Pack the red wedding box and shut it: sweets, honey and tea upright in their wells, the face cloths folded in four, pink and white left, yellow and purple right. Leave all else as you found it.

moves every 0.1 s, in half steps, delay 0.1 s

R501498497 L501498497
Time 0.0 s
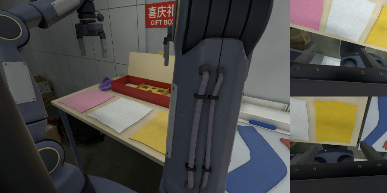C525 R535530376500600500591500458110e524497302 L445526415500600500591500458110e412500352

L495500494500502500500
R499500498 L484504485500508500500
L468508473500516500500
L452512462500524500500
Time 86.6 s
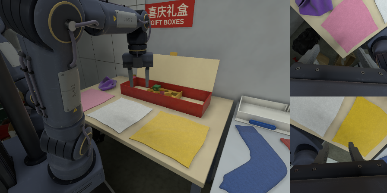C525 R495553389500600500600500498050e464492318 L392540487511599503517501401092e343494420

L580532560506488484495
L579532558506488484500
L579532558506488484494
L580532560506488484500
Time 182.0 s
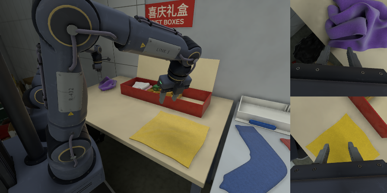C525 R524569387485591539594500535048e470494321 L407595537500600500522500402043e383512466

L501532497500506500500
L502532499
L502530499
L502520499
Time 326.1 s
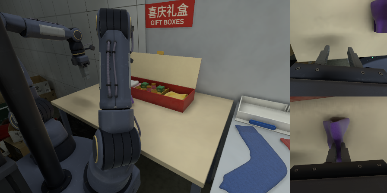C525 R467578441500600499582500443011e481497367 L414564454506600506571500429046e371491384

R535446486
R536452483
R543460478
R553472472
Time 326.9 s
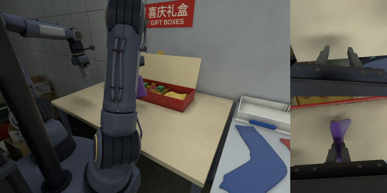C525 R488563432500600500582500443011e492493355 L414564454506600506571500429046e371491384

R572494461
R570494461
R575494462
R573494462
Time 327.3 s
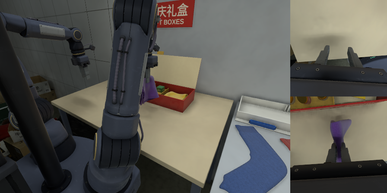C525 R504562424500600499582500443011e498492347 L414564454506600506571500429046e371491384

R572494461
R574494460
R574494460
R570494461
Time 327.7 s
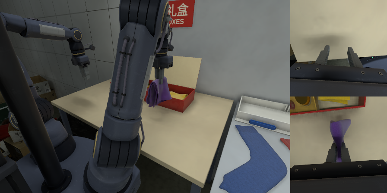C525 R520561416500600499582500443011e503491341 L414564454506600506571500429046e371491384

R571494463
R570494475502498499500
R569496486
R567500503501500497500
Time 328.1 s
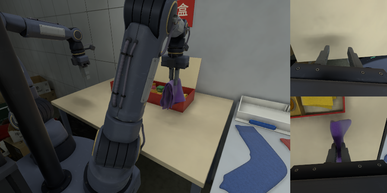C525 R537559409500600500583500444011e507492338 L414564454506600506571500429046e371491384

R566502514503500497500
R564500519
R565500521503500497500
R563500522
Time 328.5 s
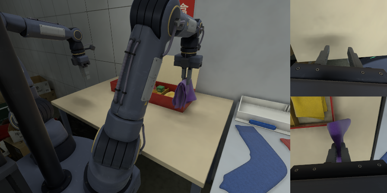C525 R552560413501600501583500444011e510495347 L414564454506600506571500429046e371491384

R563500522504500498500
R563500522505500498500
R563502522
R560502521503500497500
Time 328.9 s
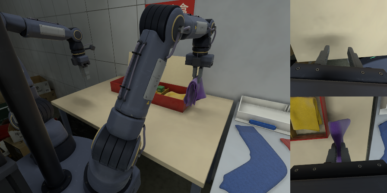C525 R566560418502600503582500443011e515500356 L414564454506600506571500429046e371491384

R556500521503500497500
R542498514
R526500508
R512500503502500499500
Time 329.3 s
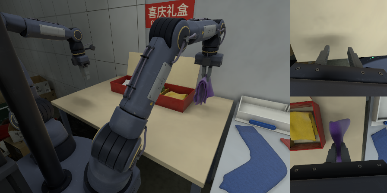C525 R576561422504600505582500443011e521506363 L414564454506600506571500429046e371491384

hold
hold
hold
hold
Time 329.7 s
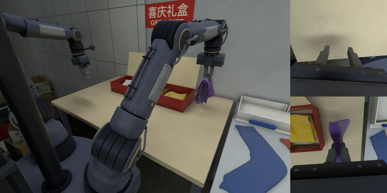C525 R577561422504600505582500443011e521506363 L414564454506600506571500429046e371491384

R499498498
hold
hold
hold
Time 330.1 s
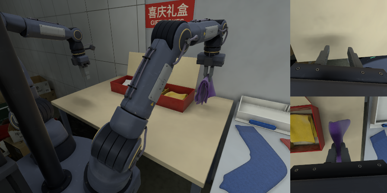C525 R577561422504600505582500443011e521506363 L414564454506600506571500429046e371491384

hold
hold
hold
hold
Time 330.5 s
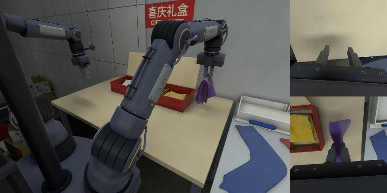C525 R577561422504600505582500443011e521506363 L414564454506600506571500429046e371491384

hold
hold
hold
hold
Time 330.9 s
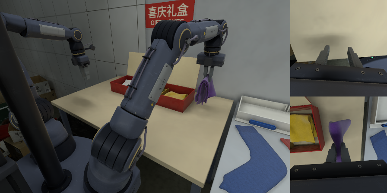C525 R577561422504600505582500443011e521506363 L414564454506600506571500429046e371491384

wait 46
R498502505
R497506512498500501500
R494514525496500502500
R492518535495500502500
R491522537495498504500
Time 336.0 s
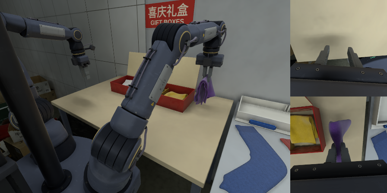C525 R576563427503600503582499443011e522510368 L414564454506600506571500429046e371491384

R487524539497500503500
R481522535499500503500
R476520530498500501500
R471518524
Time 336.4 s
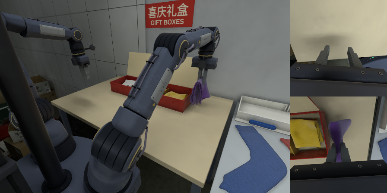C525 R573568435500600501583500444011e522515375 L414564454506600506571500429046e371491384

R468520521e481500517
R467520519
R468518521
R468518521
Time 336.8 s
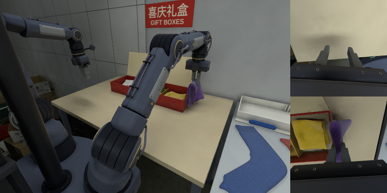C525 R568573439501600500582500443011e519515377 L414564454506600506571500429046e371491384

R466520522
R466518522
R470516520
R471518518
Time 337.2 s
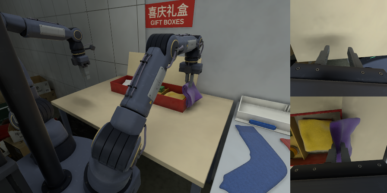C525 R560577445501600500582499443011e516515380 L414564454506600506571500429046e371491384

R471518518
R471516518
R474514516
R481510511
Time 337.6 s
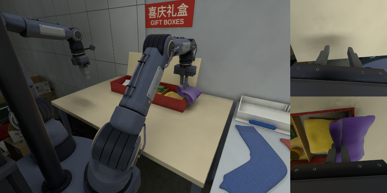C525 R554581449501600500582500443011e513516382 L414564454506600506571500429046e371491384

R487506506
hold
hold
hold
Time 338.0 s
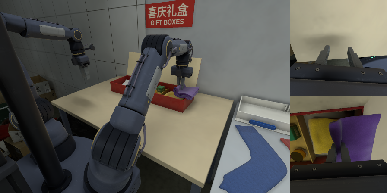C525 R551583450501600500582500443011e512516382 L414564454506600506571500429046e371491384

R496500502
R493504503
R483508506
R477510508
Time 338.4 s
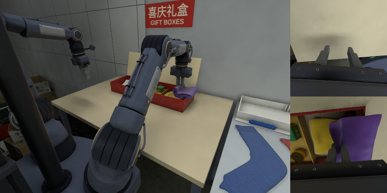C525 R550584451500600500582500443011e512516383 L414564454506600506571500429046e371491384

R475512512
R475514512499500503500
R475514512
R477514513
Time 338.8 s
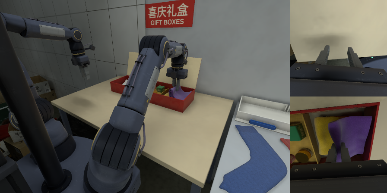C525 R544587454499600500582500443011e510517385 L414564454506600506571500429046e371491384

R477516513
R479516512
R481516511
R484514509
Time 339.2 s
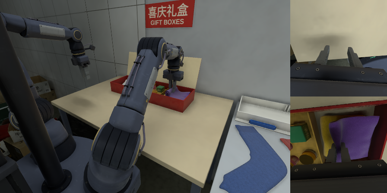C525 R540591457500600500582500443011e508518387 L414564454506600506571500429046e371491384

R487510506
R491504504
hold
hold
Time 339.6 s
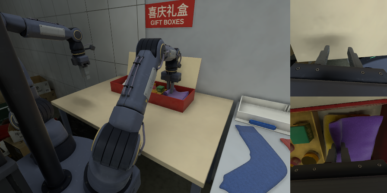C525 R538592458499600500582500443011e507519388 L414564454506600506571500429046e371491384

R499500498
hold
R499498498500500500523
hold
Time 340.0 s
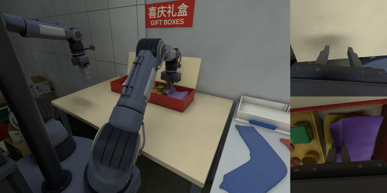C525 R538593458499600500582500443011e507519388 L414564454506600506571500429046e371491384

hold
hold
hold
hold
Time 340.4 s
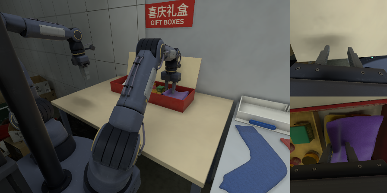C525 R538593458499600500582500443034e507519388 L414564454506600506571500429046e371491384

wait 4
R501492497
R501482497
R499468498
R499458498
R498452496502500499500
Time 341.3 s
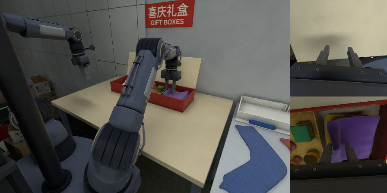C525 R538588458499600500582500443034e507518387 L414564454506600506571500429046e371491384

R496448495503500497500
R489442490508500494500
R482440484515500489500
R475440478520500486500
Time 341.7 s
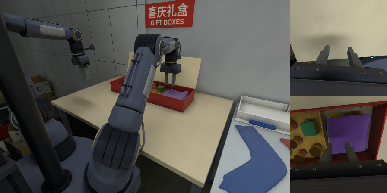C525 R536576457503600504582500443034e504510380 L414564454506600506571500429046e371491384

R475444478522500486500
R481456482518500487500
R485470487511498491500
R495486494505500496500
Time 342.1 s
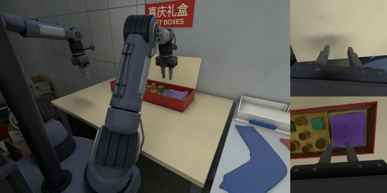C525 R532566453513597519583500444034e499500368 L414564454506600506571500429046e371491384

R498496496502500499500
R499500498
hold
hold
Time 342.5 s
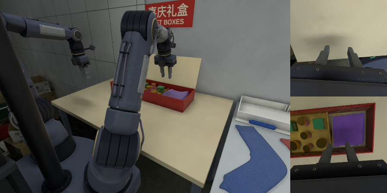C525 R531565453514597520583500444034e499500367 L414564454506600506571500429046e371491384

hold
R499490512505500496503
R495480527510500493508
R491468548517500488500
R489458569524500485507
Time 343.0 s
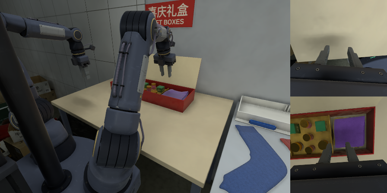C525 R530562457517595525583500444042e497500368 L414564454506600506571500429046e371491384

R487450578527500481500
R486448581528500480506
R485446584530500480500
R485446584530500480506e463518534
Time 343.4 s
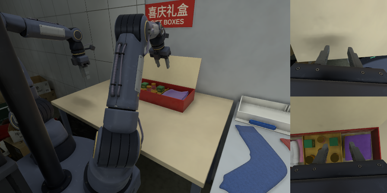C525 R527552475529585543583500444054e491502374 L414564454506600506571500429046e371491384

R485444584530500480500
R484444582530500480506
R485444579528502480500
R487450572527500481500
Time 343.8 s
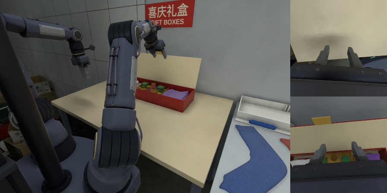C525 R524540493541569560583500444066e484508383 L414564454506600506571500429046e371491384

R492462554520500486500
R494474536516500491500
R498486514
R500494500503500497503
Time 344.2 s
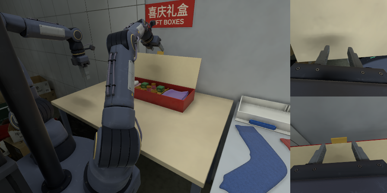C525 R522533504547556568582500443066e481513388 L414564454506600506571500429046e371491384

R501498497
R501498497500500500500
hold
hold
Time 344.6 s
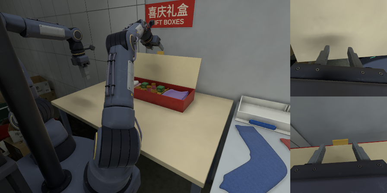C525 R522533504547556568582500443069e481513388 L414564454506600506571500429046e371491384

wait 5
R504502498
R508504503500500500497
R510510508
R515514513
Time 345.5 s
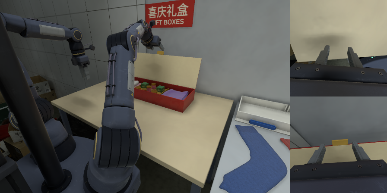C525 R523533505547556568582500443069e482515389 L414564454506600506571500429046e371491384

R518516516
R519518518500500500496
R519516518
R516514515
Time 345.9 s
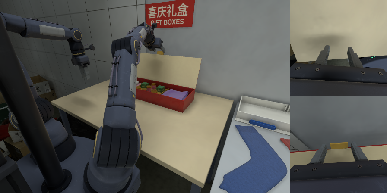C525 R526537509547556568582500443062e485519393 L414564454506600506571500429046e371491384

R511510510
R507506506
R503500501
hold
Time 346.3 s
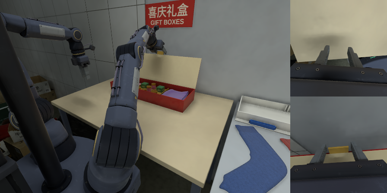C525 R529540512547556568582499443062e487524397 L414564454506600506571500429046e371491384

hold
R501500497503500501495
hold
R500498496500500500500
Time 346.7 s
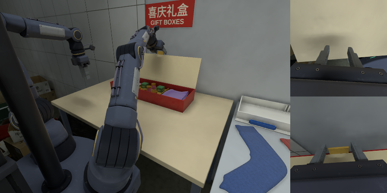C525 R529540512547556568582500443062e487524397 L414564454506600506571500429046e371491384

hold
R501498497500500500495
R501498497
R500498496500500500495
